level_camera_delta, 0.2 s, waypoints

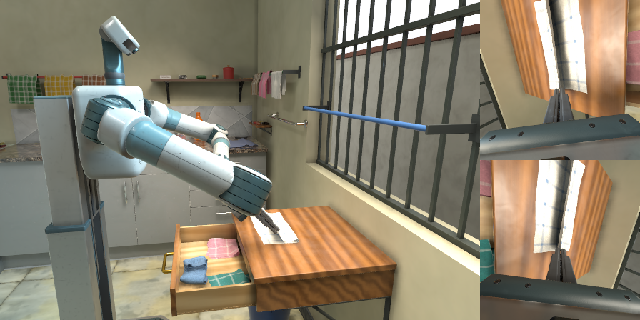R 123 499 1030, 66 74 11, 73 -67 12, 2. L 87 499 1256, 66 75 11, -74 67 -11, 2. Base. Camera 1372, 0 23 97, 100 1 0

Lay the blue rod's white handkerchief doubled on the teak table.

R480516497501500495498 L480517497501500495498 B500500500
